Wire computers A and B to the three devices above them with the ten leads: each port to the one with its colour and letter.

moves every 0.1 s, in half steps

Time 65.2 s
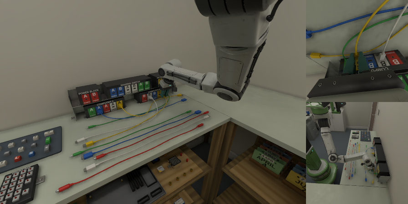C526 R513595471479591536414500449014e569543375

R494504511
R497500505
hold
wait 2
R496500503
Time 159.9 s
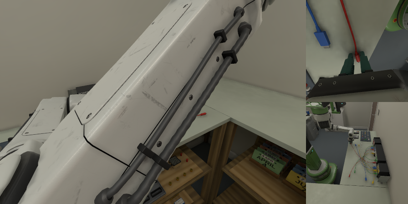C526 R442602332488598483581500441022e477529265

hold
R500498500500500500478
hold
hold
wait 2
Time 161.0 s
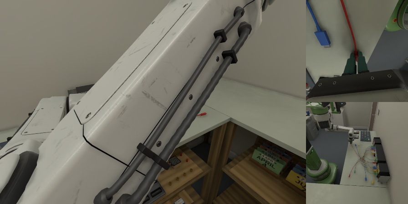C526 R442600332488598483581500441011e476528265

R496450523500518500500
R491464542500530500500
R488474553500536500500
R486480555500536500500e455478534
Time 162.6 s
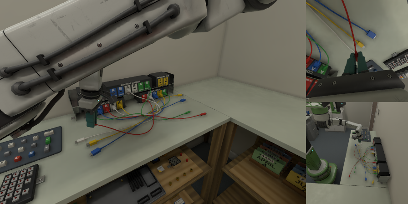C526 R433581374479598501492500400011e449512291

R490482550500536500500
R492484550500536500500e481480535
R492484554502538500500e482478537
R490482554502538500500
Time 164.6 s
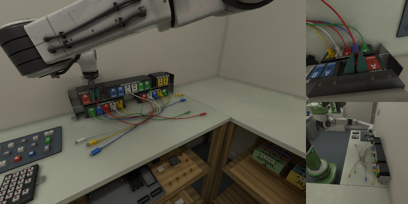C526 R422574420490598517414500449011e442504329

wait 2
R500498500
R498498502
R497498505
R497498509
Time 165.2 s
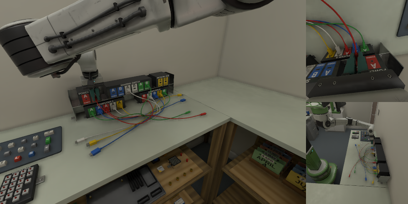C526 R422574420490598517414500450011e442504330

R496498511
R496500511
R496498511
R494498511
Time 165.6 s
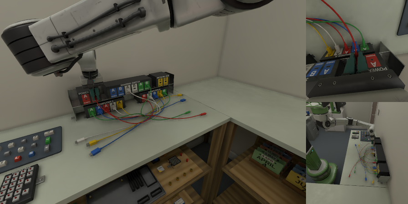C526 R421574422490598517414500449011e442504332

R492498515
R491498518
R491500520
R491500518e500494512
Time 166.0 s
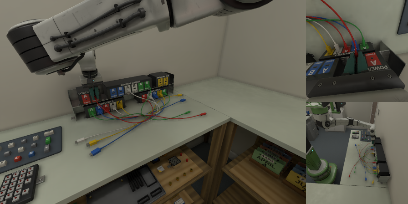C526 R420574423491598516414500449011e442504334

R491500520
R500500502500500500500
R500500502505500503500
hold
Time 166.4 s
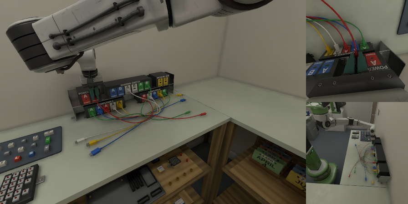C526 R420574423490598516414499449011e442503334

hold
hold
hold
R500498502504502501510
R502498502
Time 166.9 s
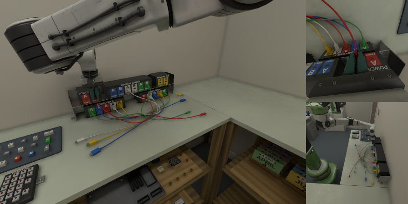C526 R420574423490598516414499449011e442503333

R502498500
hold
hold
hold
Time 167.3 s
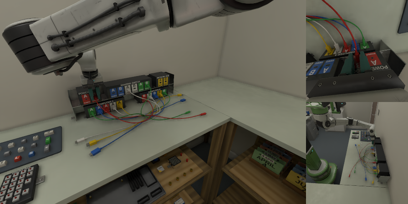C526 R420574423489598518414500450021e442503332

hold
hold
R510478486
R523456476500502500500
R549456476500514500500
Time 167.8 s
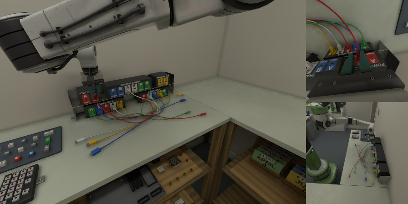C526 R422570420489598518413500450021e441501329

R578472483500528498531
R594488491500534498500
R597496497498538500500
R599500500498538500500e500500502
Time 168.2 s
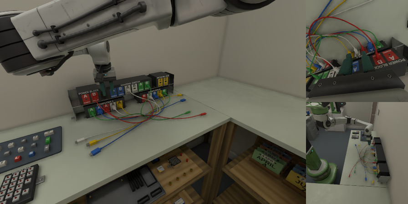C526 R443566418494598520403499475034e441501324

R599502500500538500500e499496506
R599504500500538498500
R599508500500540498500
R599512498500538498500
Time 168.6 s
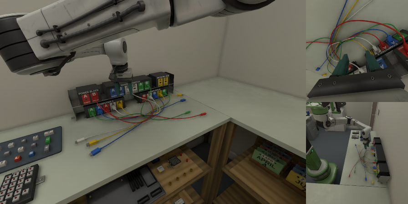C526 R464567418501598521400500503052e441502326

R599516498500538500500
R599518498500538500500e507512531
R597520499500538500500e508508537
R597522499500538500500e509510541
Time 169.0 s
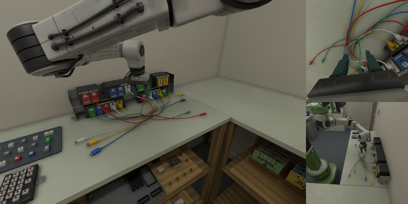C526 R482571418505598520404500528052e442505333

R597522499500538498500
R597522499500538498500
R599520498500538500500
R599520498500538500500
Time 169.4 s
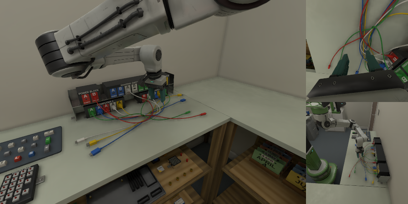C526 R506576418511598517417500556052e446508343

R599518496500538500500e524512563
R597518497500538500500e527510565
R597516499500538500500e533512568
R597514499500538500500e537514569
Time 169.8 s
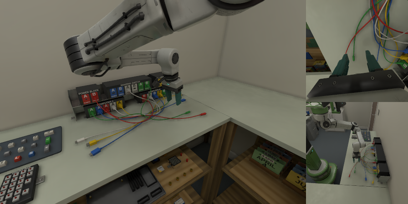C526 R527580417516598513437500577052e452511357

R597512497500538500500e541514568
R597512497500538498500e548514569
R595512497500538498500
R581516499500530500500
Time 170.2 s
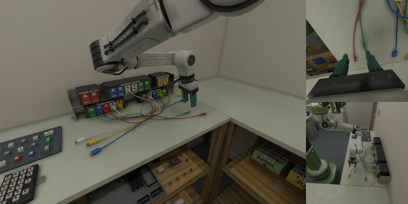C526 R547583416519598508460500592052e462514372

R565516500500522500500
R541518502500512500500
R523516502
R511512502
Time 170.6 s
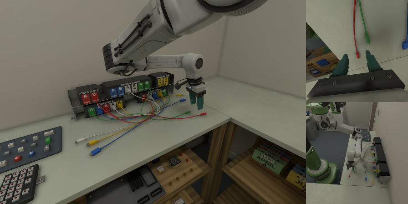C526 R555587417519598506467500594052e469517379

hold
R502500500
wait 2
R511512502500500500470
R525524506
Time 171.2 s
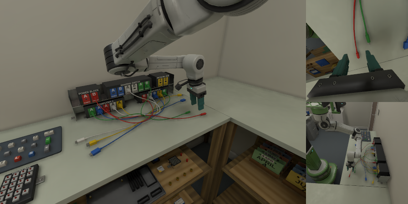C526 R556588417519598506467500594052e470518379

R540540512500498500500
R547548513
R536548508e537524514
R519538505e521516505
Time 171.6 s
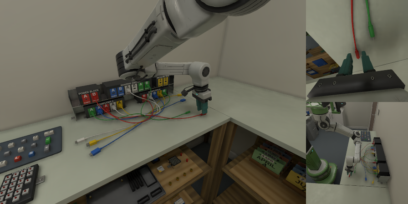C526 R564596419519598506466501594029e479524383

R507526503e510510500
R504516501
hold
R500502500
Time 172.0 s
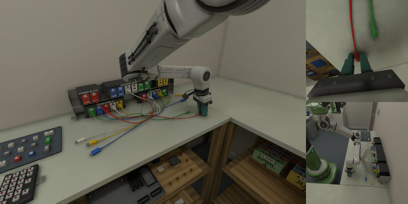C526 R566601420519598507466500594022e480525383

R500500500502500500478
hold
hold
hold
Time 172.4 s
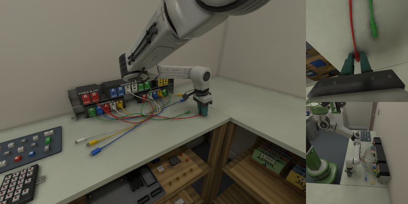C526 R566602420520598507466500594021e480526383

hold
hold
hold
hold
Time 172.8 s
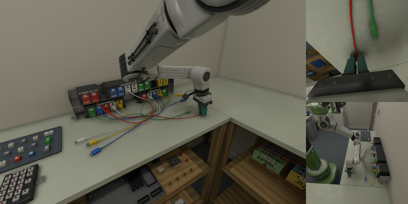C526 R566602420520598507466500594011e480526383

R496472499500498500500
R488448498500496500500
R457444497500484500500
R422454496498472500500
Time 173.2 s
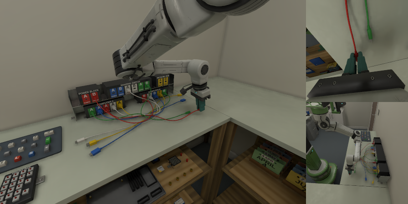C526 R559592419519598509459499591011e476522382

R400464494498466500500e425476439
R395468492500466500500e426474433
R395470492500466500500e432476428
R395470492500464500500e439478425
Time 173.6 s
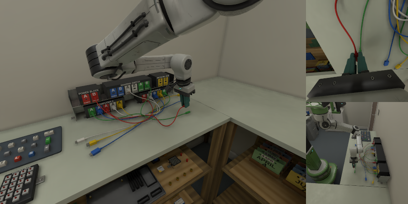C526 R537585418516598513437500578011e460517367

R395470492500464500500e445476424
R395472488498464500500
R395472488498464500500
R397470486500464500500
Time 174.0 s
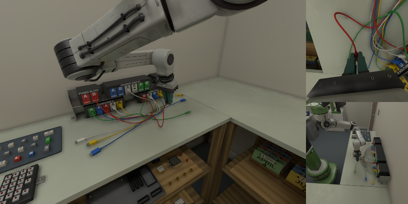C526 R515579416513598517419500558011e450513350

R396470484500464500500
R394470485500464500500e472472426
R396470484500464500500e476470429
R396470482500462502500
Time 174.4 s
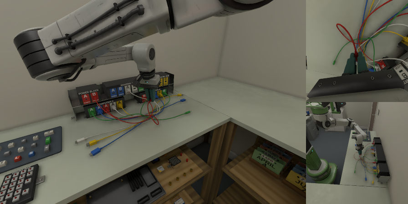C526 R492573412508598520406500534011e443507334

R396470482500462502500
R394472485500464500500
R394476485500464500500
R395480486498464500500e493476457
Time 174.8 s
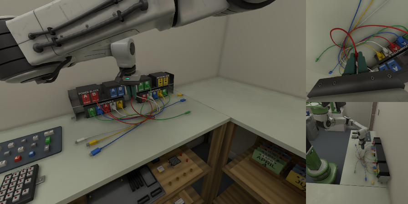C526 R472568409503598521401500511011e441504320

R393486491500464500500
R390492495500464500500
R390500497500464502500
R391502501500464502500
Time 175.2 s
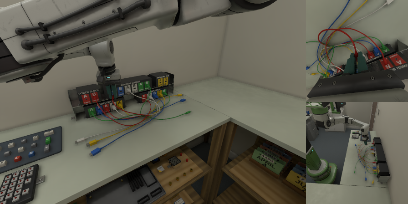C526 R446566408496598521402500481011e441501314

R391506501500466500500e498494502
R391508501500466500500
R391508503500466502500
R398512506500468502500
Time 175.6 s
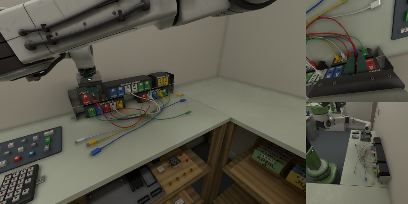C526 R423568408492598519410501457011e441501316

R422524517500478502500
R451536524500488502500
R476530526
R487516520
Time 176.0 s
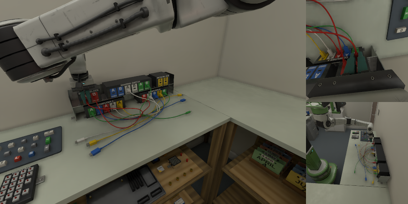C526 R413574413490598518414500450011e441504323

R494504513
R499500506
R500500502
hold
hold
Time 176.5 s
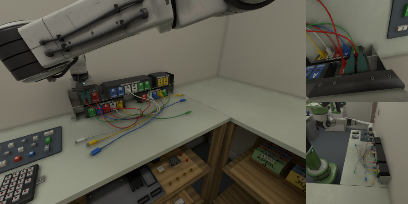C526 R412575414489598518414500450011e442505325

hold
R500498502e498492502
R499496504
R497496507
R497500509
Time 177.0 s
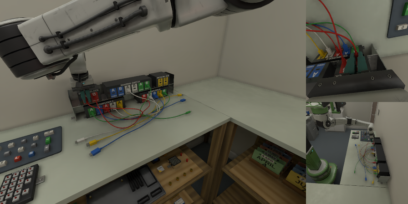C526 R412574415489598518414500450011e441504326

R495500509
R496500511
R496498513
R494498513
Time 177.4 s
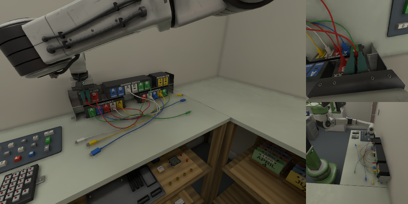C526 R411574416490598517414500450011e441504328

R492498515
R491498518
R489500522
R491500520
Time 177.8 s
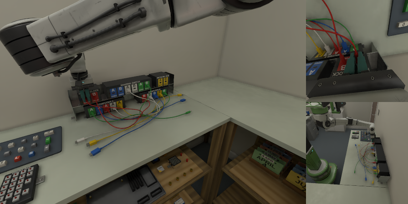C526 R410574417491598516414500450011e442503331

R491498520
R500500502500500500500
R500500502504500501500
hold
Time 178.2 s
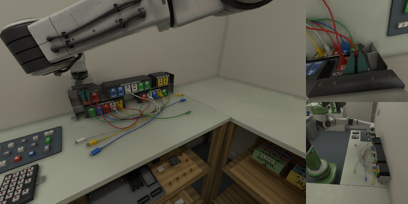C526 R410574418491598516414500449011e442503331

hold
hold
hold
R500498502504502501510
hold
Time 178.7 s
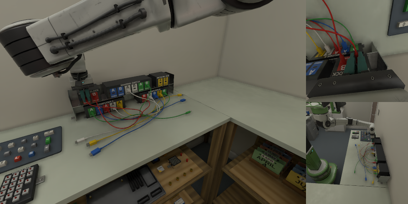C526 R410574418490598517414500450011e442504330

R502498500502500502500
hold
hold
R500500500
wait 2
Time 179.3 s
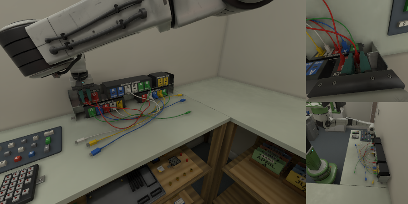C526 R411574418490598518414500450021e442504329

R508478487
R518460471500498500500
R528462449500486500500
R538480435500474500531e497490430
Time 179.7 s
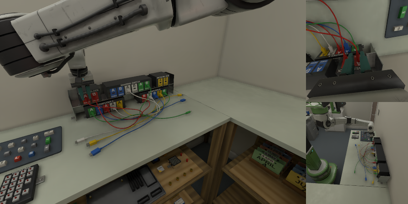C526 R414568412489598518416500446021e441502322

R542496431500468500500e502496427
R542506431500464500500e507504432
R542512433500462498500e511512440
R540514435500464498500e513514443
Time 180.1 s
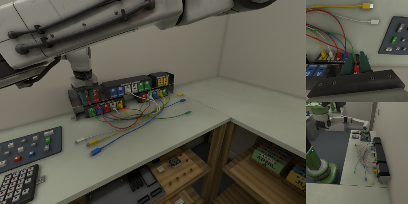C526 R422569399485598515430500429021e442502307

R535514438498464498500e514514449
R532514444498462500500e513512457
R529512453500462500500
R526512459500464500500
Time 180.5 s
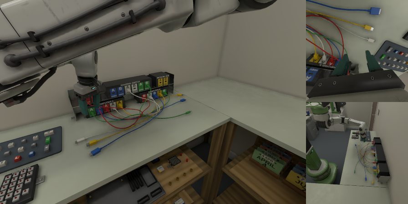C526 R430572385481598510455500411052e445506297

R523514464500464498500
R519514469500464498500
R518512473500462500500
R518512473498462500500e509514491
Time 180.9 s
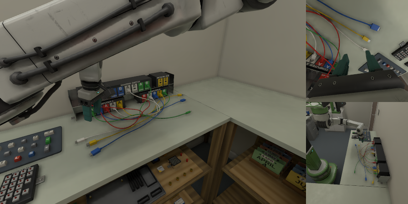C526 R434575378480598505481501402052e448510293

R518512473498464500500e509514491
R518512473500464500500e512518488
R518514473500464500500e514522488
R518514473500464500500e515522490
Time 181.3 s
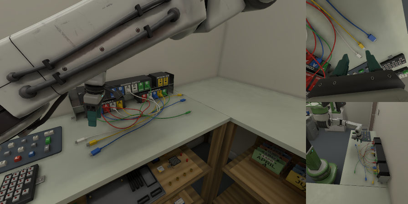C526 R437577373479598499504500400052e451514291

R518512473500464500500
R518512473500462500500
R518514475500462500500
R518512475500464500500
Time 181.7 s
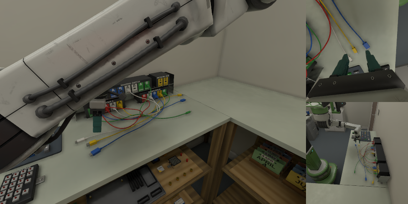C526 R442581367480598493535501406052e454519288

R518512475500464498500
R516514473500464500500e517518489
R513516478498470500500e513514490
R505518479498478500500
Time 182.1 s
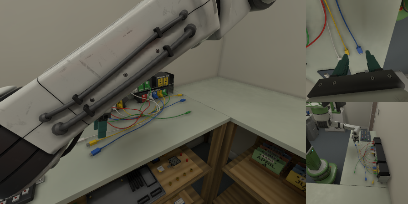C526 R445583362482598489555501417052e458524285

R495518485500488500500
R490516489
R491512495
R496506499
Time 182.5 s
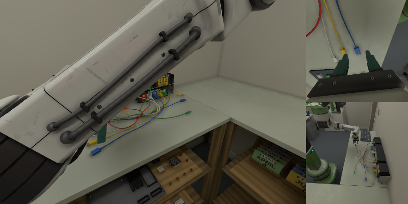C526 R444587359483598487561500421052e460525284

hold
hold
R513482516500492500510
R525468530500484500500e479492534
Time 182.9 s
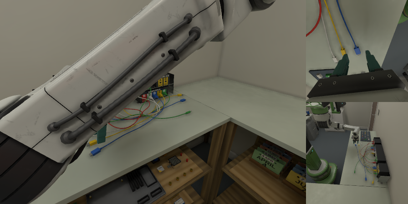C526 R444586360484598487563500422052e460526285

R530468534500480500500e468478540
R523476527500482500500e467472536
R508492513500488500500e479478520
R496506499e490484504
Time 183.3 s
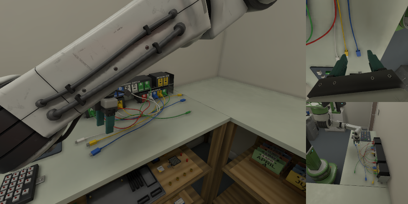C526 R449581366485598485571500430062e454521292

R493510495e497490496
hold
R500502500
hold
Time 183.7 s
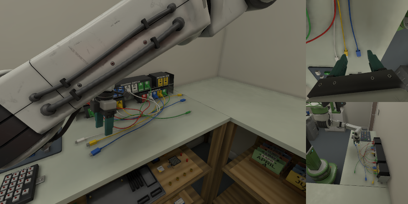C526 R448583365485598485572500431062e453520291

hold
hold
R490514489500500500468
R480534479
R470554466
